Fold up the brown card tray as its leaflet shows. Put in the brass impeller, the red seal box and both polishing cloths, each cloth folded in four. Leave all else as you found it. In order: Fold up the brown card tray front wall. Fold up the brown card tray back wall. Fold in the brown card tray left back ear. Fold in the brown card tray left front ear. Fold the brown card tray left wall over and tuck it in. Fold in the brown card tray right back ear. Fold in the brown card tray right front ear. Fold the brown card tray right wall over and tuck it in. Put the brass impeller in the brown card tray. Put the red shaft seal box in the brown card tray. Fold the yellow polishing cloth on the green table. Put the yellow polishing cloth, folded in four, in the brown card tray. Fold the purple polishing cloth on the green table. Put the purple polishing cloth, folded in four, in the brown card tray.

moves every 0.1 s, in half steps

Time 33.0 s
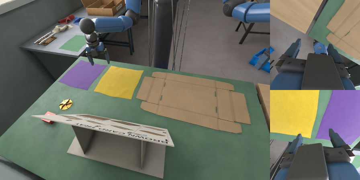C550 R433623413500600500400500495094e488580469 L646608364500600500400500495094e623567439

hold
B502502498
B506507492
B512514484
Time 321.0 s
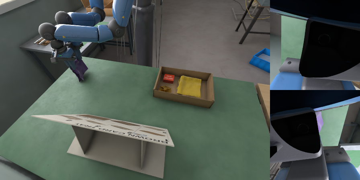C550 R399615420495599491402497517003e426580497 L395616398499600510599503484006e469574421

R499468497502488510500 L507470494502488510500
R499476493501484512500 L510474492501484512500
R498480490501480512500 L513480491501480512500
R499480488501478512500 L514482489499478511500
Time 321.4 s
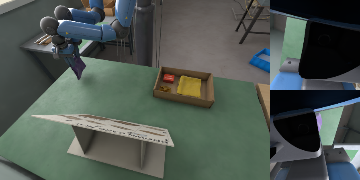C550 R398610418488599491401489505003e427579495 L397610397489599510599511495006e474576421

R497482488499478511500 L515482487499478511500
R498482486499478511500 L515482487500478509500
R498482486498478508500 L514482489499478506500
R496482485499478506500 L512482488499480506500
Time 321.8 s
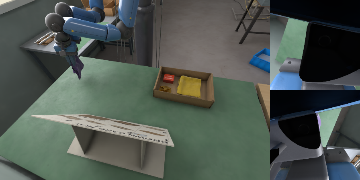C550 R398606415483598488402482489003e427579493 L401606394481598507598518512006e479578422

R496482485499480506500 L511482485499480506500
R497482483499480506500 L511484485498480505500
R496482480498478505500 L509484484498480505500
R497484479498478505500 L510482483498478505500
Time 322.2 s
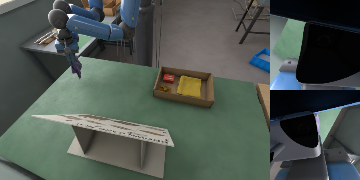C550 R397602411481597485406477474003e426578491 L403602391476597502594523526006e482579423

R495484478498480505500 L512484483498478505500
R495484478498478505500 L512484483498480504500
R496484476498478505500 L510484483498480504500
R495484473498478504500 L508484482498478504500
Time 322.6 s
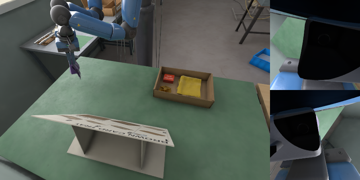C550 R396598406480596480413473460003e426577488 L405599387473596497588526541006e484579423

R495484473499478502500 L509486480498478504500
R495486473499478502500 L509486480499478502500
R495488473498480504500 L506488481499480502500
R495488473499482502500 L506488483499482502500
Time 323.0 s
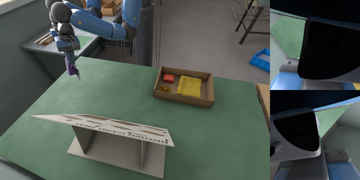C550 R395595400482595476421471446003e424575483 L407596382472596491579528554006e484579423

R497492479500484500500 L506492487500484500500
R498494486500488500500 L504494491500488500500
R499496493 L501496494
hold
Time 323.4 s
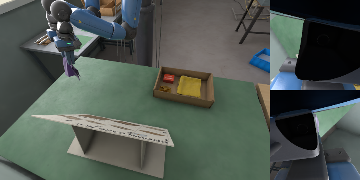C550 R394594397484595474426471440003e423574481 L408595380472595489574529561006e483579422

hold
hold
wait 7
B499502502
B496507507
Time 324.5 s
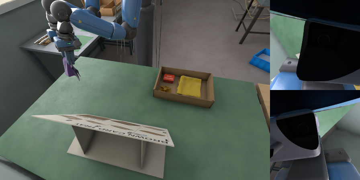C550 R395594396484595474426471439003e423574480 L409595380472595489574529561006e484579422

B492512512
B489517517
B486522521
B483527526
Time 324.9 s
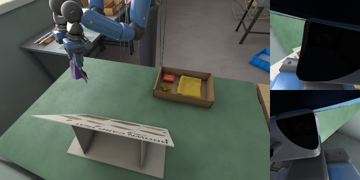C550 R409594389485595473429471435003e432574475 L424595373473595487570529565006e495579420

B481531530
B479533533
B476536536
B474538539
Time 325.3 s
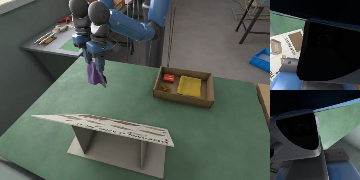C550 R437594376488595472437471428003e450574465 L454595362475595485563528572006e518579417

B473541541
B473542542
B472543543
B472543544
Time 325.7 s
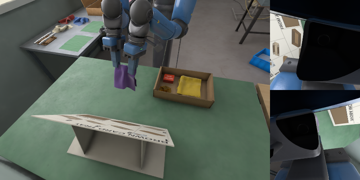C550 R474594366492595471446471421003e474574455 L492595354477595481553529580006e548579416

B472542543
B473541542
B474540540
B475538538
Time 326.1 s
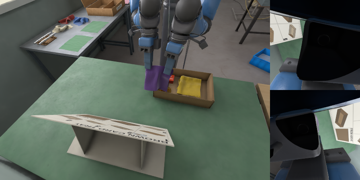C550 R511594360495595470457471414003e500574449 L530595350479595478543529586006e578579419

B477535535
B480531531
B483527528
B485523523
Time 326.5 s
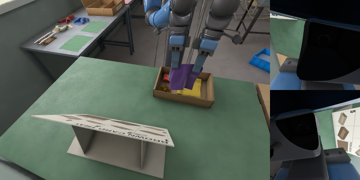C550 R538594359498595470465471411003e520574446 L558595351481595477534529589006e601579425

B488519519
B491515514
B495509510
B498504504
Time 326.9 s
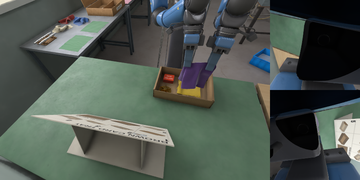C550 R549594359499595470469471410003e529574445 L570595352482595476531529591006e611579428

hold
hold
hold
hold
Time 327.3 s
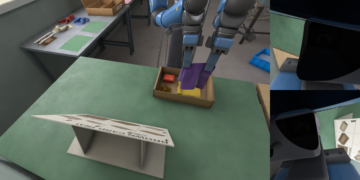C550 R548594359500595470468471410003e529574445 L568595352482595476531529591006e611579428

hold
hold
hold
hold
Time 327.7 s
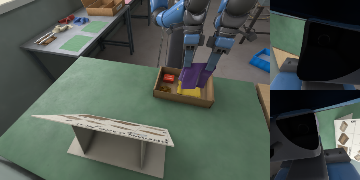C550 R549594359499595470469471410003e529574445 L569595352482595476531529591006e611579428

hold
hold
R504504502 L504504502
R509510506 L509510506502500499500
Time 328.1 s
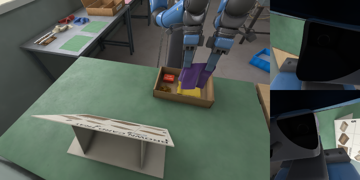C550 R549595359500595470468471410003e529574446 L570595352482595476531528591006e611579428

R512518507502500499500 L512516507
R513522506 L513522506502500499500
R515526504502500499500 L515528504
R515528504 L515530504
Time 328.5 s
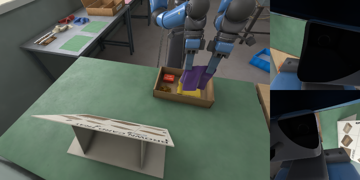C550 R552600360500596471468472409003e529575447 L573601353483596477531527591006e613580431

R514530503 L514530503
R512532499 L513530501
R507532496498498501500 L508530494498500501500
R502530489497498502500 L502532489497500502500
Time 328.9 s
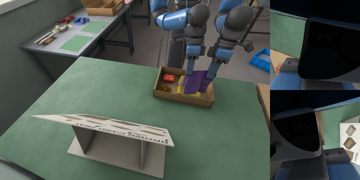C550 R554607360500595470469472409003e530575449 L575608353482596476531528591006e615581434

R498526482494500502500 L498528482492500503500
R494524477492500503500 L494524477492500503500
R489520473491500504500 L491520472492500503500
R490516471491500504500 L490516471492500503500
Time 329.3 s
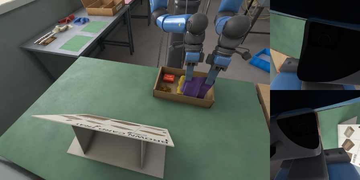C550 R553612354498594465469466411003e530575449 L573613347481594471531534589006e616581435

R491516472492500503500 L489516473492500503500
R492516477494500502500 L492514477494500502500
R493512483496500501500 L493512483494500502500
R497508488496500501500 L497508488
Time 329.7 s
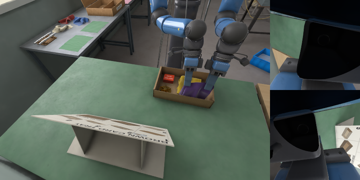C550 R551615350497592461469462413003e529575448 L572616343479592467530538587006e615580433

R498504494 L498504494
hold
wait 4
L501500502
hold
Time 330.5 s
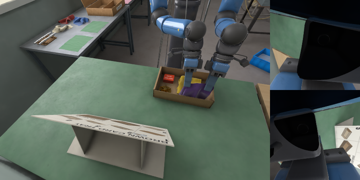C550 R551616349497592460469461413003e529575448 L572616342479592467530538587006e615580433

L501498502
hold
hold
hold
R502500506 L502502506
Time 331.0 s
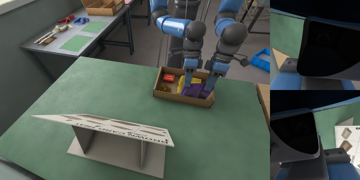C550 R551616349497592460469461413003e529575448 L572616342479592467530538587006e615580433

R503502512 L503502512
R505504518 L506502520
R508504523 L508504523
R511506527503498501500 L508508526502500499500
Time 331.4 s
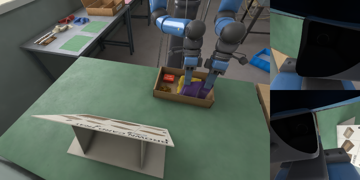C550 R553617353497592461469461413003e529576451 L573617347479592467530538587006e617581437

R509510528504498499500 L509512528504500499500
R509514528503500498500 L511514527504500499500
R511518527503500498500 L511516527503500498500
R509520525504500499500 L508518526503500498500
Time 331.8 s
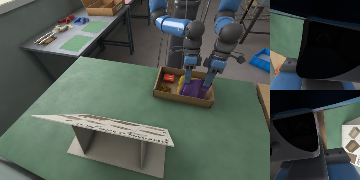C550 R555620359498593463469464412003e529577455 L575621353480593470531535588006e619582442

R508520526504500499500 L508520526504500499500
R507520524506500498500 L509520525506500498500
R508522523506500498500 L508520523506500498500
R507522522506500498500 L507522522
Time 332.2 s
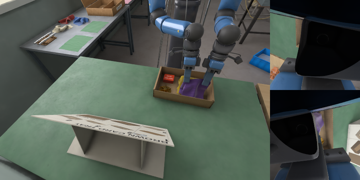C550 R556625365498594467469468410003e528578457 L577625358481595473531531590006e620582445

R507524522 L507524522503500498500
R507524522503498498500 L507524522506500498500
R507524522503498498500 L507524522
R507524522504500499500 L507524522503500498500
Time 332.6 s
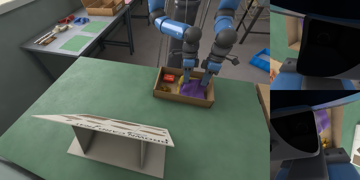C550 R558630369500595470469471409003e527579460 L579631363482596476531528591006e622582449

R507522522506500498500 L507524522505500497500
R507522522506500498500 L507522522506500498500
R507524522506500498500 L507522522506500498500
R506522520506500498500 L506520520506500498500
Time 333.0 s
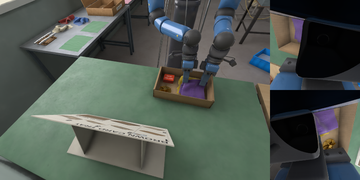C550 R559635374501597474468476408003e527580462 L580636367484597481532524592006e623582451

R506518520506500498500 L506518520506500498500
R507512517505500497500 L506514516
R505508511503500498500 L503508512503500498500
R502504506 L503504508
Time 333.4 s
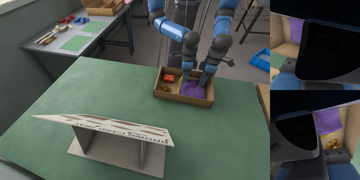C550 R560638377502597477467479408003e527580464 L581639371485598484532520593006e624582453

hold
hold
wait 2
R501498502502500499510 L501498502501500502506
R502498503504500499517 L501496504503500501514
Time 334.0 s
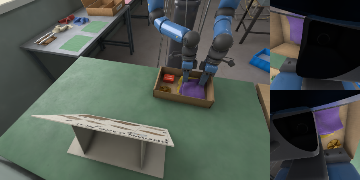C550 R560638378502597478467480408003e527580464 L581639371485598484532520593006e624582453

R502496506504498499500 L502496506503500498500
R503496508506498498518 L503496508505500497500
R502496506506500498500 L503496508506500498500
R501494504 L501494504504500499500
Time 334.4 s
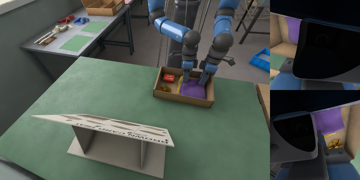C550 R561637379503598482468484407021e527580463 L582638372486598488532516593020e624582452

R501488504502500499500 L502488503
R502482503 L501482502502500499500
R502476503 L501476504
R501470502 L499470503
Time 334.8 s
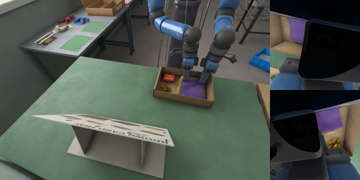C550 R561633380504598482468484407021e527580463 L582633373487598489532515593020e623582452

R498464501502500499500 L501464502502500499500
R498460501504500499509 L502460499504500499510
R496458501506500498500 L505458497504500499500
R492456498506500498523 L507456493503500498524
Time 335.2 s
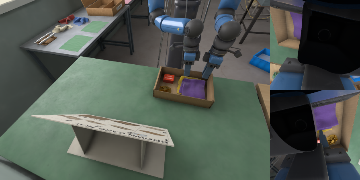C550 R560624380505599485467488406037e527579461 L583625373487599491532513594026e622582450

R487456499 L508456490505500497500
R484458498503500498508 L509460489506500498519
R486466497503500498500 L509464492504500499500
R490472499504500499500 L507472493503500498500
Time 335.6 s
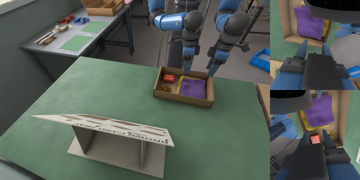C550 R557616379506599488467490406052e527579459 L584616371488599494532509594052e620582445

R493480500 L506480494
R496488498 L503488498
hold
R500498500 L500498500
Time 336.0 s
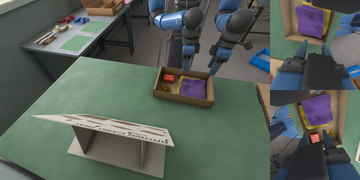C550 R557613379506599489467491406052e527578458 L585614370489599495532508594052e620582443

hold
hold
R484492508498500501510 L509494499498500501510
R465484516497500502527 L521484498496500501527
R441478527495500503500 L535476496494500499500
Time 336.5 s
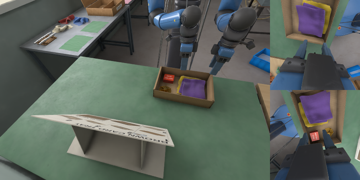C550 R553612380505599487467490406052e526579460 L587612369489599493532510594059e620582444

R420472539493500504534 L547472495493500500527
R413474543494500506500 L552474494493500500500
R412478544496502505524 L553476493493500500505
R411480540496502505500 L557480491492498498500
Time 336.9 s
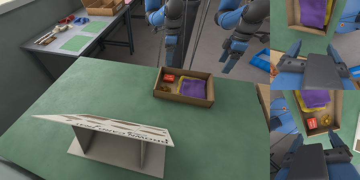C550 R535606389502599483467485407091e521581471 L598607368488599488532515593091e621582446

R410482541494500506500 L558484490493498497503
R411486543496500505500 L559486492494500499500
R412490542497500507500 L558488493494500499500
R430494532 L544492494
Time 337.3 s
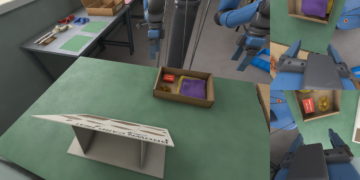C550 R515603398499598480468480407091e519582481 L611604367489598483532519593094e621582448

R451496523 L533496495
R476498511 L517498496499500498500
R492500503
hold
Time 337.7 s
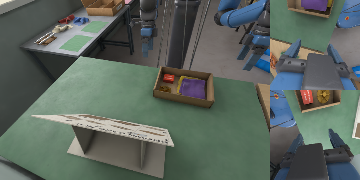C550 R509602401498598480468480407091e519582483 L615603366490598483532520593094e621582447

hold
R500500500498500501500
hold
hold
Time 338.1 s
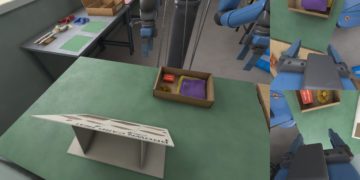C550 R509602401497598479468479408091e519582484 L615603366490598483532520593094e621582447

hold
hold
hold
hold
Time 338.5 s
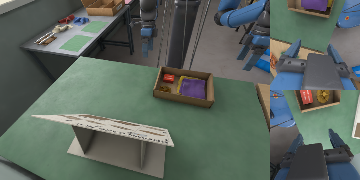C550 R509602401497598479468479408091e519582484 L615603366490598483532520593094e621582447

hold
hold
hold
hold
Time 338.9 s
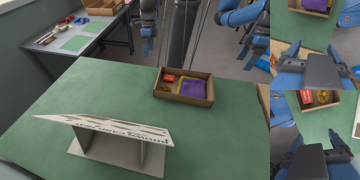C550 R509602401497598479468479408091e519582484 L615603366490598483532520593094e621582447

done
